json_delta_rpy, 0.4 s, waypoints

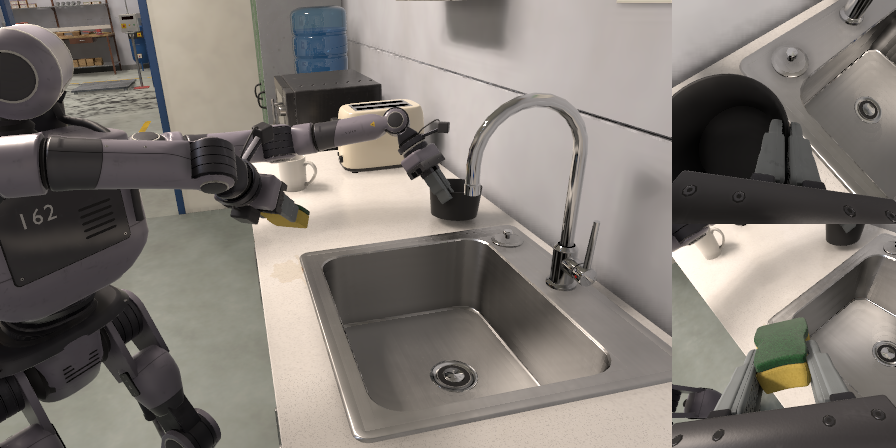R 458 195 1095, -17 76 -63, 98 21 -1, 47. L 588 636 990, 65 -6 -76, -9 -100 0, 8. Camera 1002 -413 1426, -52 75 -41, 83 55 -5

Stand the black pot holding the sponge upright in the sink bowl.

{"right": {"position": {"x": 29.4, "y": 7.4, "z": 6.3}, "rotation": {"roll": 6.9, "pitch": 0.5, "yaw": -9.5}, "grip": 0.48}, "left": {"position": {"x": -3.9, "y": -87.9, "z": 23.9}, "rotation": {"roll": 0.0, "pitch": 0.0, "yaw": -20.3}, "grip": 0.00}}
